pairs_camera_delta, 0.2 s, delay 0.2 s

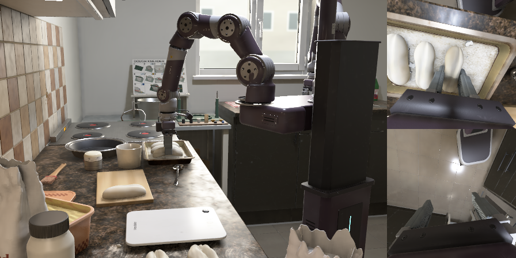R 543 -103 1703, 0 98 21, -84 12 -52, 94. L -101 84 1485, 0 98 20, 16 20 -97, 34. Base. Camera 407, 0 -98 -20

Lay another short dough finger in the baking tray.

R: position x=+0 y=+0 z=+0 | L: position x=+0 y=+12 z=+3 rotation rx=+0.0 ry=+0.0 rz=+0.1 grip=+15 | base forward=+0 left=+0 turn_left=+0.0
